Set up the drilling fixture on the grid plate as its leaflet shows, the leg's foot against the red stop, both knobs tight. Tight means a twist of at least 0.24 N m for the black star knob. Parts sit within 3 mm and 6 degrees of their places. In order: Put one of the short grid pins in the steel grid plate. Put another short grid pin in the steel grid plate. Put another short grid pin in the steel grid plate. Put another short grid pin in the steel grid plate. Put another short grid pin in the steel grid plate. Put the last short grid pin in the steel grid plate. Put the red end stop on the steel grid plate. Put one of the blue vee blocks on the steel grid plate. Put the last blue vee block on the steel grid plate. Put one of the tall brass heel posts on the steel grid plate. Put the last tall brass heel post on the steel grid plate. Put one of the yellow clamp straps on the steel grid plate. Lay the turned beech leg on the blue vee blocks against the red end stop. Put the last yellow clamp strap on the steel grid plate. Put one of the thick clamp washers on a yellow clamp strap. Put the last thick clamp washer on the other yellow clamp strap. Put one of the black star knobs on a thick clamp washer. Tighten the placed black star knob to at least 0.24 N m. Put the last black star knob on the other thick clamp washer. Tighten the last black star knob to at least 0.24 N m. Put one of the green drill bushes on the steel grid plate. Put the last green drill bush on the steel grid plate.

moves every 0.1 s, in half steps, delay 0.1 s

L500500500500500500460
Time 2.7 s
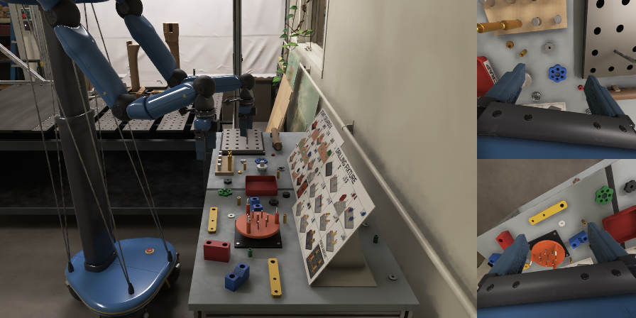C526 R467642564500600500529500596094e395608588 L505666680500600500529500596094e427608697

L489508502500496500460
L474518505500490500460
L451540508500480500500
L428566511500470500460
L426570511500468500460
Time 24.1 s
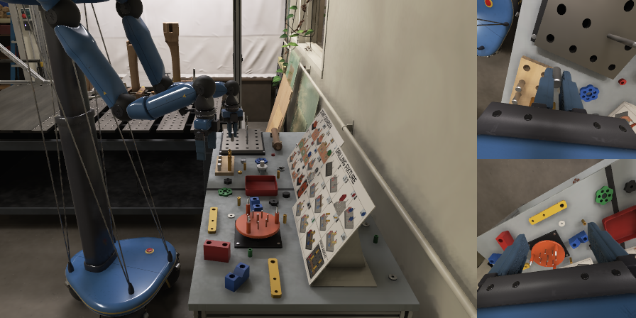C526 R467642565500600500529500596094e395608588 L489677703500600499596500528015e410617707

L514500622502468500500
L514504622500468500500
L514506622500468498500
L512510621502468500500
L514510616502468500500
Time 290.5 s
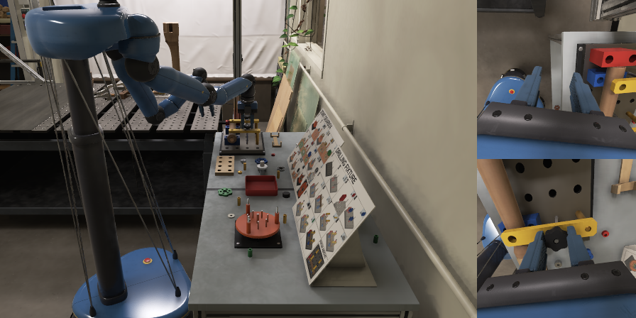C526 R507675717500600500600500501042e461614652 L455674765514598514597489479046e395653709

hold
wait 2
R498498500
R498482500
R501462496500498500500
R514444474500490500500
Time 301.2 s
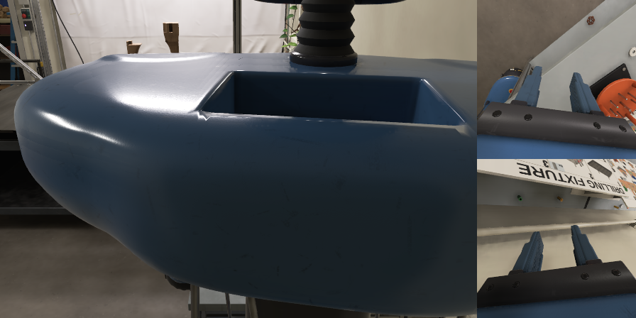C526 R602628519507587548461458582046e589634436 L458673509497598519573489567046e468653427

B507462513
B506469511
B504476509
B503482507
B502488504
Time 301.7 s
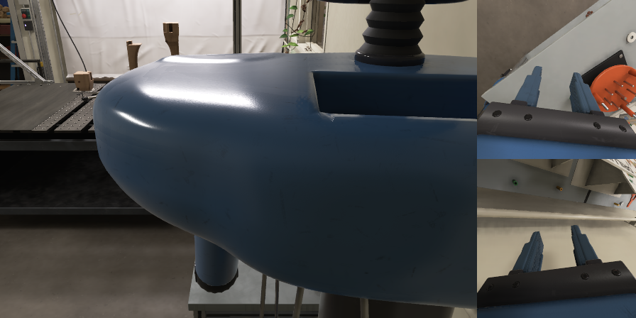C526 R612628522505587548458458580046e602634439 L469674506496598519570489570046e482653425

hold
hold
hold
hold
hold
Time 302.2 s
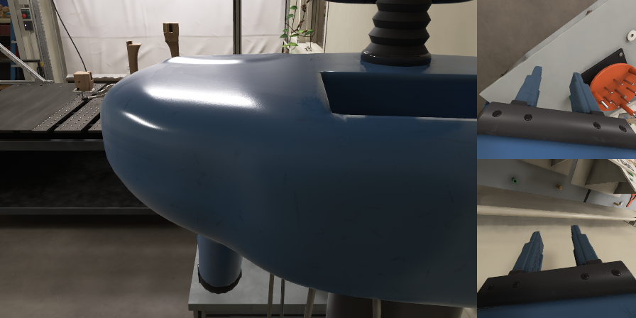C526 R612628522505587548457458580046e603634439 L469674506497598519570489570046e483653425

hold
R497514495498492500484 L521498498500508502484
R490534492492480498500 L542498495501518504500
R485560484485464493500 L574502491501534504500
R482582478480450489500 L603510490499546506500
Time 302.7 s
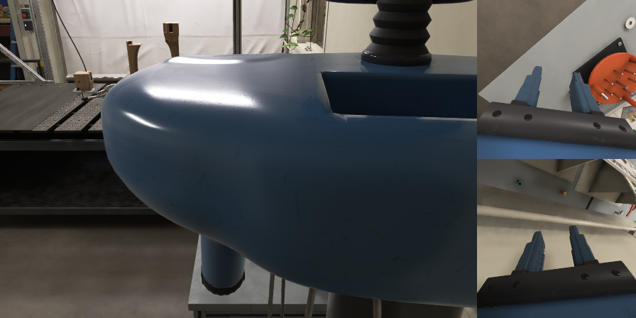C526 R610635520501590543444464575030e603636437 L479674505497598520580490559046e486654423

R481598473475444484500 L611528487491550504500
R483600476472440480500 L603546486481546502500
R485596484468436479500 L579550486480536500500
R489588495465434482500 L551544491482524498500
R496584507468434489500 L524530495488512499500
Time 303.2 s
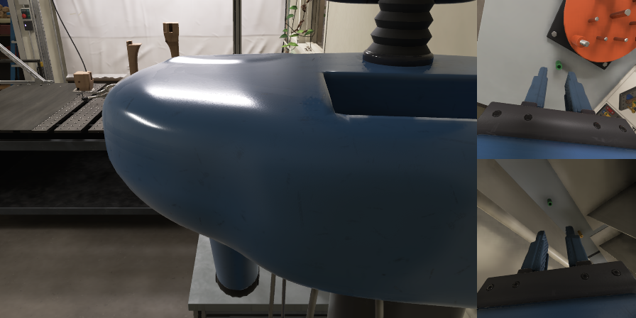C526 R606662515499599515406494535030e601638435 L503685502500600506597498526030e493654424

R503580515473438494500 L507514497494502501500
R504570511482458496500 L500504498
R503556507492478498500
R502534502
R500514500502498500500
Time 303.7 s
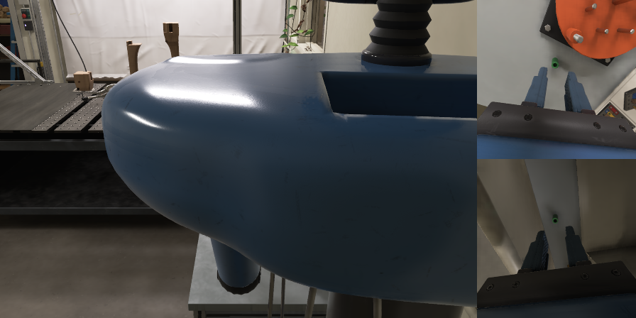C526 R607680518500600499400500501030e601633440 L504687502500600503597499525030e494654425

R498504500
hold
R500500500
L500500500
R500502500 L500504500498500500500
R500514500 L498520502
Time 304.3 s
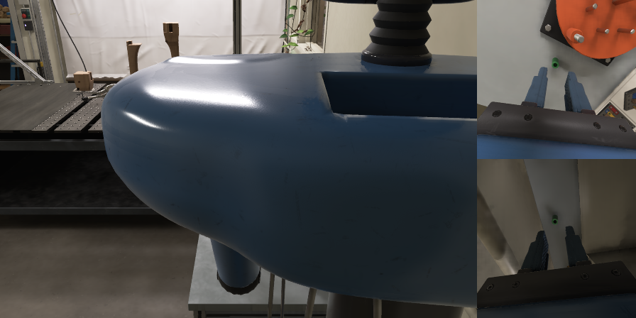C526 R606681518500600500400500501030e601634439 L504687501500600503597499525030e494654425

R502532500 L497538503496500499500
R502552502 L498552502
R502566502 L498554502498502500500
R502562502 L498538500
R502550500 L500518500500500500470
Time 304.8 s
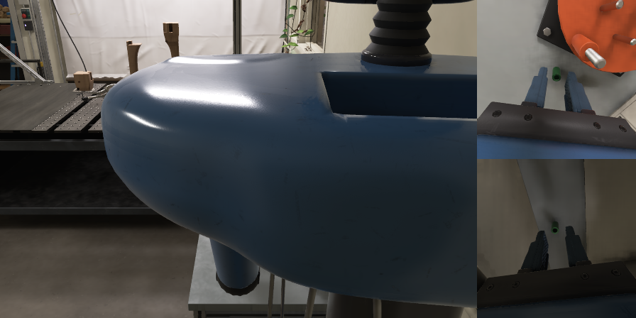C526 R607695519500600500400500501030e601634439 L503699502500600500597500524030e493654424

R502530500
R502516500
R500506500
hold
hold
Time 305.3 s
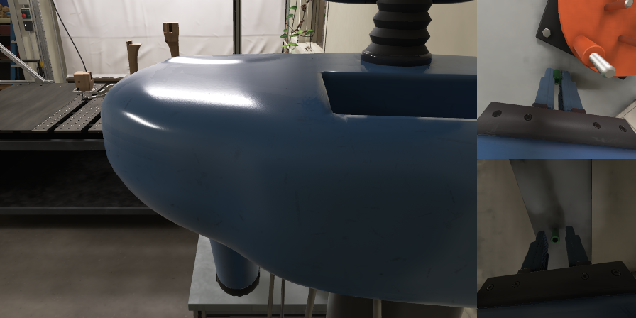C526 R607700519501600500400501501030e601634439 L503700502500600500597500525013e493654424

R500498500500500500470
hold
hold
L500500500
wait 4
R500470500
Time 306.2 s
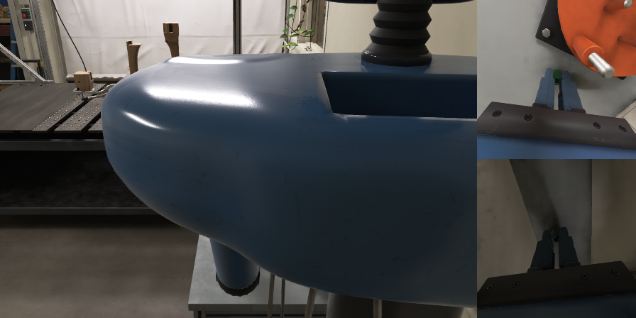C526 R607700519500600500400500501013e601634440 L503700502500600500597500525013e493654424

R500442500
R500432498
R498434500
R482454500
R465476501
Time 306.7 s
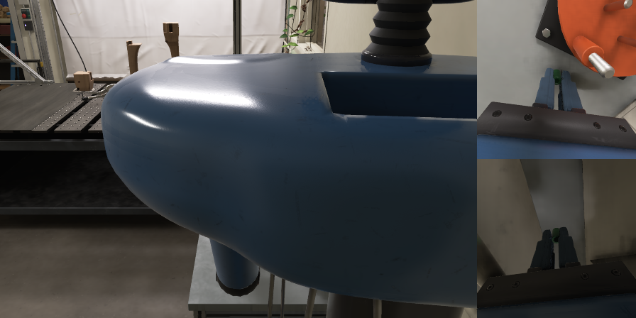C526 R606685519500600501400500501013e600634440 L503700502500600500597500525013e493654424

R473490500
R492496500
R500500500500500502500
hold
hold
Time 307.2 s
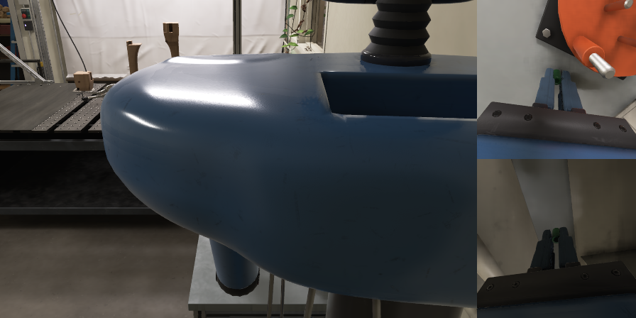C526 R602683519500600500400500501013e599634440 L503700502500600500597500525013e493654424

L500498500
R500492500e500494500 L500492500e500492502
R500478498e500482500 L500480500e500480500
R500466498e500468500 L500466500e500466500
R500456498e500460500 L500456498e500460502
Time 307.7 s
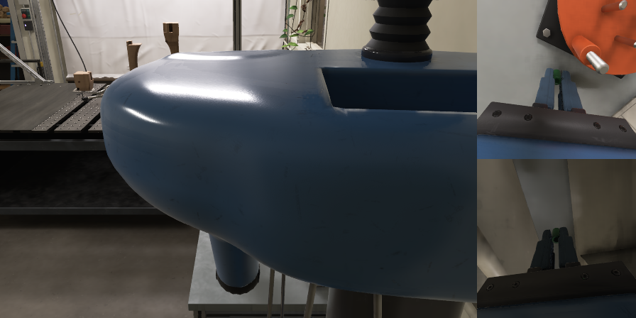C526 R602680519500600500400500501013e599630440 L503697502500600500597500525013e493650424

R500446498e500458502 L500446498e502458502
R500452500e500458502 L500452500e502458502
R500460500e500460500 L500460500e500458502
R498460500e500460500 L500460500e500460500
R500458500e500460500 L500458500e500460500
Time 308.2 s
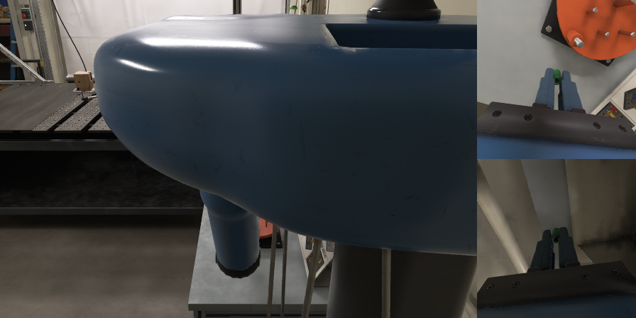C526 R602667519500600500400500501013e599618440 L503684502500600500597500525013e493638424

R500460500e500460500 L500460498e500460500
R500460500e500460500 L500460498e500460500
R500462500e500462500 L500462500e500460500
R500462500e500462500 L500462500e500460500
R500460500e500462500 L498460500e500460500
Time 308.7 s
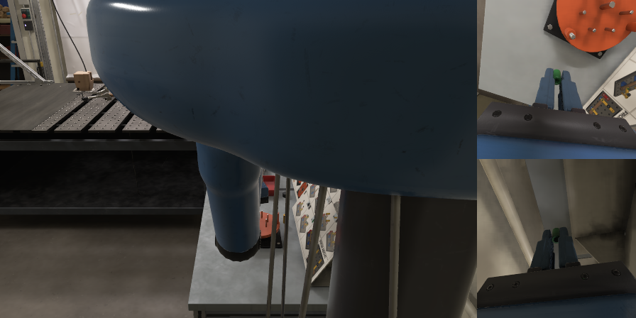C526 R602656519500600500400500501013e599607440 L503673502500600500597500525013e493627424

R500466500e498462498 L498466500e500460500
R500476498e498466498 L500478498e500464498
L500490498
hold
hold
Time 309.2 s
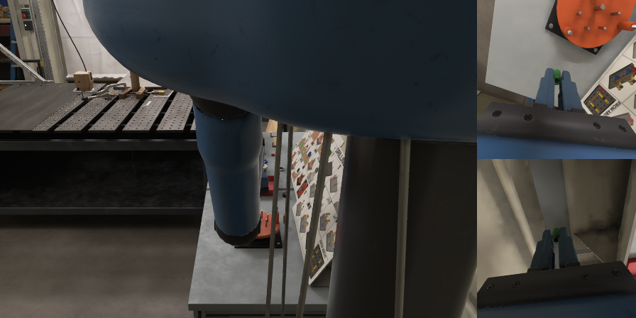C526 R602650519500600500400500501013e599600440 L503667502500600500597500525013e493621424

hold
hold
R492480500 L510496508500490500500
R482458500 L525492518500476500500
R467428499 L544494532500458500500
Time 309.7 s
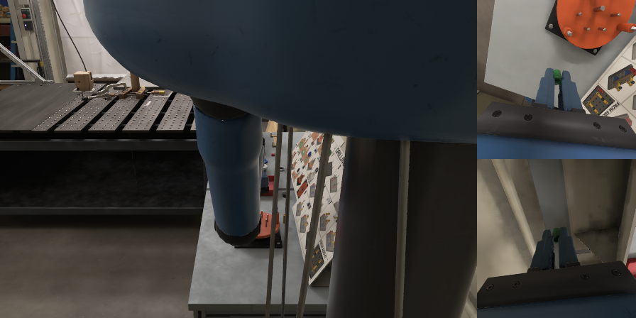C526 R601648519500600500400500501013e599600440 L504667503500600500596500528013e494620425

R459408501502500500500 L556498543500446500500
R464420505510500500500 L551500540500452500500
R474446505516500499500 L537504528500464500500
R485472501 L520502512500480500500
R495492497504500501500 L506498501
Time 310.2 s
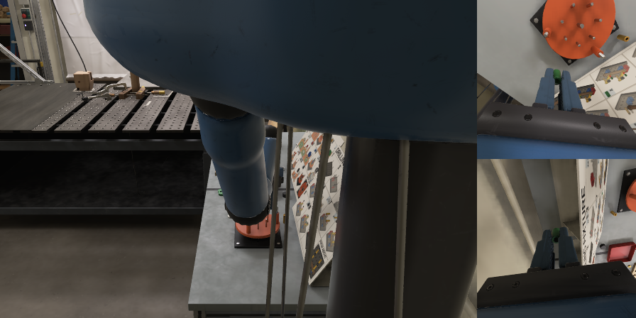C526 R592628520500600509400500501013e594599441 L517667513500600499576501565013e500614435

hold
hold
hold
hold
R500500502
